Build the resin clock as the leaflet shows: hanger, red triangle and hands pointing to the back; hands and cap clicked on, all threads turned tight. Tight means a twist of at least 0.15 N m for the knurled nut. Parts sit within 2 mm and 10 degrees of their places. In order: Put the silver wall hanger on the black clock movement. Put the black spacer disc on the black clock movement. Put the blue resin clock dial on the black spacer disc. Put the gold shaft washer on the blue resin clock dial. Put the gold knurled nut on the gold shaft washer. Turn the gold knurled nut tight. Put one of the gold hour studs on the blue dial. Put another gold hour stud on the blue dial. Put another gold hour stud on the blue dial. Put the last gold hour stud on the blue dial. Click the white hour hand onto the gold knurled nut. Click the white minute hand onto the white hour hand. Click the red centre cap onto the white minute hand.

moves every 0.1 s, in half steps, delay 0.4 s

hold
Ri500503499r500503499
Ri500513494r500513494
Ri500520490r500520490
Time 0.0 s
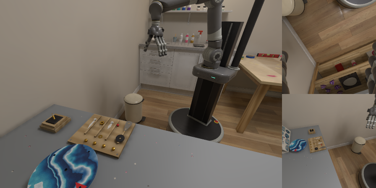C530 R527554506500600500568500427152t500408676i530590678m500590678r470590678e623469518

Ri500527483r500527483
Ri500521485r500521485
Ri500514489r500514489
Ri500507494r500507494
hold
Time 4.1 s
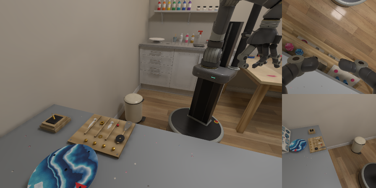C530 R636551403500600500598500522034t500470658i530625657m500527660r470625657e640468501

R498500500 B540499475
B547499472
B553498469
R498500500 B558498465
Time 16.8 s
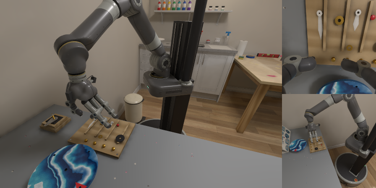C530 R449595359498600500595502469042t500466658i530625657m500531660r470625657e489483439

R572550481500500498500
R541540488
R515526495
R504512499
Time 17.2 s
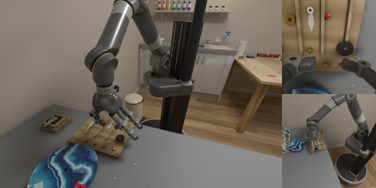C530 R474605351499600500595501469042t500466658i530625657m500531660r470625657e495483432

hold
hold
R498504500500520500500
R498510500500538500500
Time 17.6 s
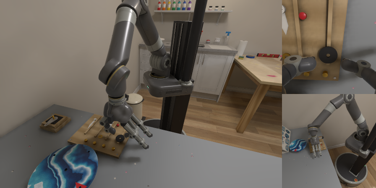C530 R480611349500600500595500469042t500466658i530625657m500531660r470625657e494485429

R500516500500536500500
R500520500500524500500
R500518500500512500500
R500514500
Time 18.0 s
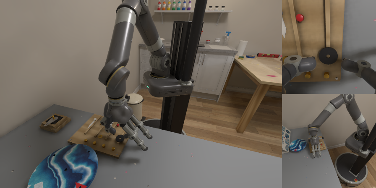C530 R479612349500600500590500456042t500466658i530625657m500531660r470625657e495485428

hold
hold
hold
Rt500506500m500495500
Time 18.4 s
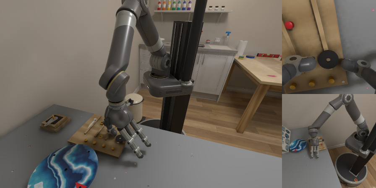C530 R480616349500600500584500445042t500466658i530625657m500531660r470625657e494487426

hold
Rm500495500
Rt500504500m500495500
Rm500495500
Rt500503500m500495500
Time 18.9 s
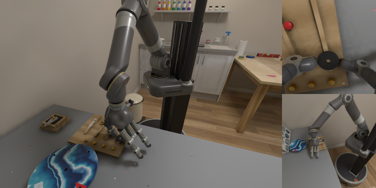C530 R480616349500600500584500446035t500469658i530625657m500528660r470625657e494487426

Rt500499499m500499499
Rt500501499i500495504m500496498r500496504
Ri500493506r500493506
Rt500503499i500493506m500496499r500493506
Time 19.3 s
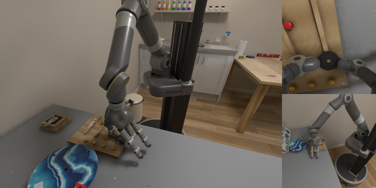C530 R480616349500600500584500446029t500472658i530625657m500524661r470625657e494487426

Ri500492506r500493506
Ri500492506r500493505
Ri500492506m500495498
R498498500i500493505r500497502
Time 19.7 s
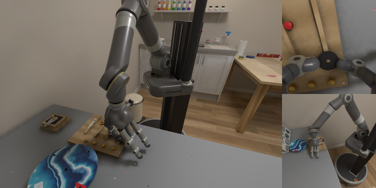C530 R480616349500600500584500446029t500472658i530619662m500524660r470619662e494487426

R496492503i500496503r500496503
R483478507500502500500
R460462513500504500500
R433450520500508500500i500501499r500499500
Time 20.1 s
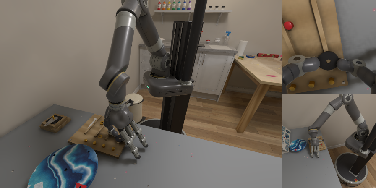C530 R479616349500600500584500446029t500472658i530610669m500524660r470612667e494487426

R409444527500510498500
R394446532500512498500
R386456535500514500500i500498501r500497502
R383470536500514500500
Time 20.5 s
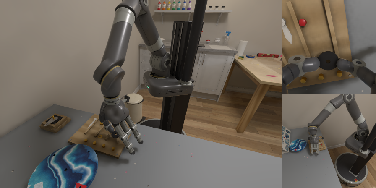C530 R471608352500600500582500443028t500472658i530608670m500523660r470609670e494484431

R381486536500512500500
R377496539500514500500i500498501
R375502539500514500500
R377502537500514500500
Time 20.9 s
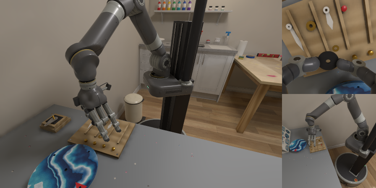C530 R447599359501600499576499435028t500472658i530607670m500523660r470607670e488485437

R377504537500514500500
R383506536500514500500
R390508534500512502500
R412508528500510502500
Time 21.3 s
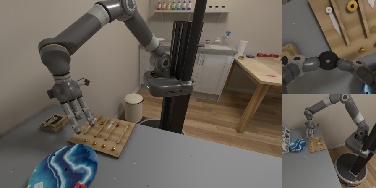C530 R419598368502600499569498428028t500472658i530605671m500523660r470605671e477492438

R444508518
R473504507498502502500
R490500502
hold
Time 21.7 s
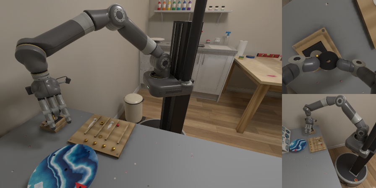C530 R396600375502600499562498422028t500472658i530605671m500523660r470605671e466503438

hold
R502510502
R502518502498500500500
R502526500
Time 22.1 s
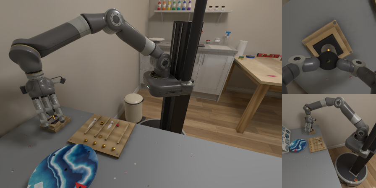C530 R392600376501600499561498421028t500472658i530605671m500523660r470605671e464505438

R502530500498500500500
R502532500
R500528500
R500530500
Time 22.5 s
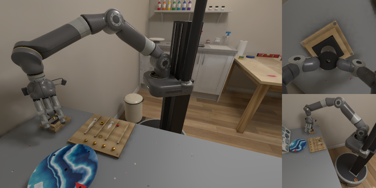C530 R392604376501600498561498421028t500472658i530605671m500523660r470605671e464506438

R500534500
R500518500
hold
hold
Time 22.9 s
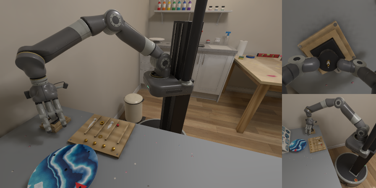C530 R393609376501600497561497421028t500472657i530605671m500524660r470605671e463507438

hold
R500498500t500502500m500496499
R500496500t500501500m500499500
Rt500499500m500501500
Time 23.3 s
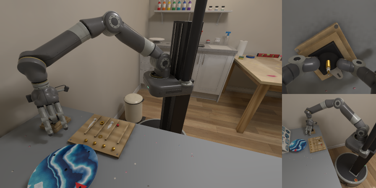C530 R393612376501600497561497421028t500472658i530605671m500524660r470605671e462508438

R500496500t500497500m500502500
R500492500t500496500m500504500
R500486500t500492500i500507496m500509500r500507495
R502468498t500494500i500513491r500513491
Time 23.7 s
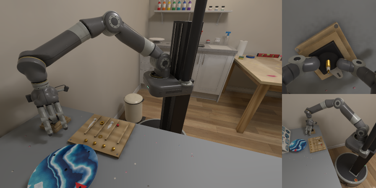C530 R392611376501600497561497421029t500472658i530605671m500524660r470605671e462508438

R506450491500496498500t500496500i500514490r500515489
R521446472500486498500i500511491r500511491
R537454448500474500500i500507494r500507494
R557472422502460500500i500505496
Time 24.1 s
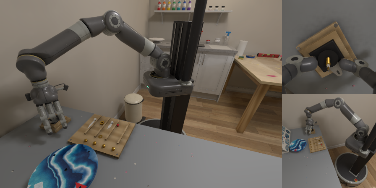C530 R393607376501600497561497421042t500466658i530612667m500531660r470611667e463506438

R570484404502450500500r500503498
R577494396500446500500
R578498394500446500500
R578498394500446500500
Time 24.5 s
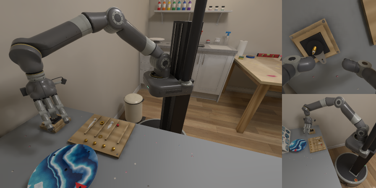C530 R401598365502600497576497435046t500464658i530624658m500533660r470623658e467504434

R578500394500446500500
R578502394500446500500
R577504396500446500500
R573508401500450500500
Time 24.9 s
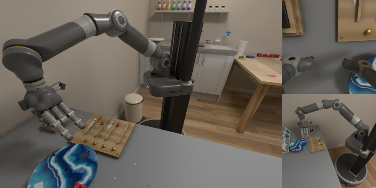C530 R418597342503600499596497471046t500464658i530625657m500533660r470625657e471508422

R565508411500456500500
R545508437498468500500
R526508465498482500500
R510502486498492500500
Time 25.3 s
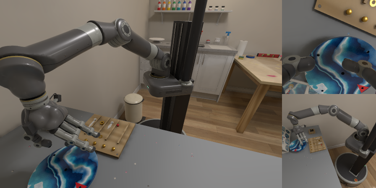C530 R435597319503600501599497512046t500464658i530625657m500533660r470625657e477519406

hold
hold
hold
Rm500501500
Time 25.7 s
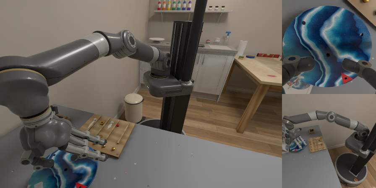C530 R442599310503600501596497528046t500464658i530625657m500533660r470625657e482526398

Rt500490506i500499500m500511506r500499500
Rt500462513i500497502m500539513
Rt500438506i500497501m500567506
Rt500430492i500496501m500570492r500496502
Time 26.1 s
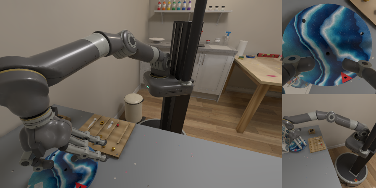C530 R442599310503600501596497528046t500464658i530625657m500533660r470625657e482526398

Ri500497501
hold
Rt500489493m500507496
Rt500494496
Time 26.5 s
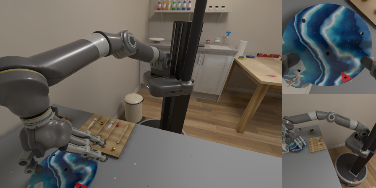C530 R442599310503600501596497528152t500409669i530620660m500598670r470622658e482526398

R500502500m500501499
R500512500
R500524498
R500538498
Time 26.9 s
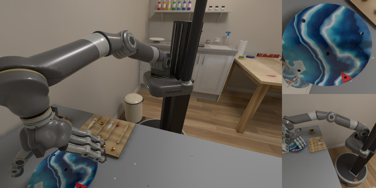C530 R442599310503600501596497528152t500382657i530619660m500619660r470619660e482526398

R500544498
R500538500
R500526502
R500512500500500500500
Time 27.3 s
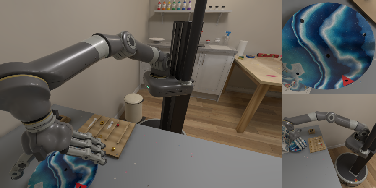C530 R442604309503600501596497528152t500380655i530619660m500618660r470619660e481528398

hold
hold
hold
hold
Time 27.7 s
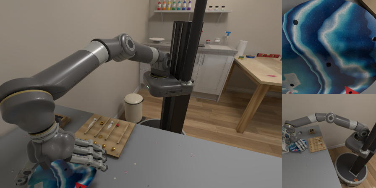C530 R441610309503600501596497528152t500380655i530619660m500618660r470619660e480530398

hold
Rt500505505i500494503m500494503r500494503
hold
Rt500506505i500494503m500494503
Rt500507506i500495504m500495504r500496503
Rt500506505i500495504m500495504r500496503
Rt500500499i500494504m500499500
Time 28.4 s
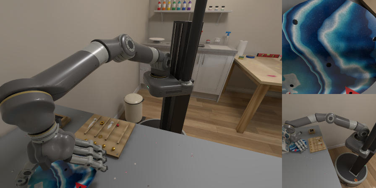C530 R442610309503600501596497528152t500382657i530615662m500615662r470615662e480530398

R502502502t500499499i500494505r500495504
Ri500495504r500493505
Ri500500499m500501500r500493505
Rt500502501i500497501m500501500r500498501
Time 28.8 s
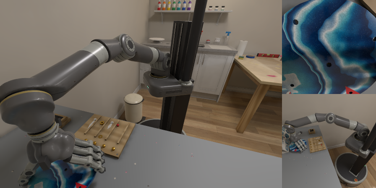C530 R441610309503600501596497528152t500386662i530609666m500611665r470610665e480529398

Rt500510507i500493504m500496503r500495503
Rt500519511i500488507m500490505r500490505
Rt500525514i500484508m500487507r500485507
Rm500489505
Ri500484507m500490505
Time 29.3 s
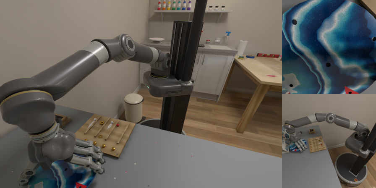C530 R442610309503600501596496528152t500385660i530606668m500611664r470606669e480529398

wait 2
R500496500
R498488502
R492472510500504500500
R482456524500512500500
R464448547500524500500
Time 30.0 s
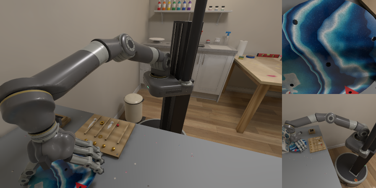C530 R442610309503600501596497528152t500387662i530604669m500608666r470605669e480529398

R448452571500536500500
R435460589500544498500
R431470598500548498500
R427482601500550500500
